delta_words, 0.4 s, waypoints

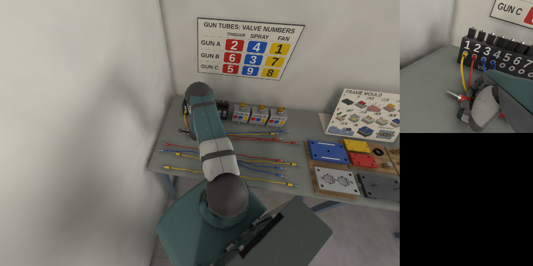R -82 954 673, -41 90 13, 30 -1 95, 0, tips 18 38 105, 18 62 107, 6 43 66. Base. Head -37 55. Camera 953, 0 82 57, 100 0 0

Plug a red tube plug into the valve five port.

R right 1 up 17 near 5 tipnear 1 cw 1 tipleft 1 close 1t501511494i502488494m500501498 B500500500
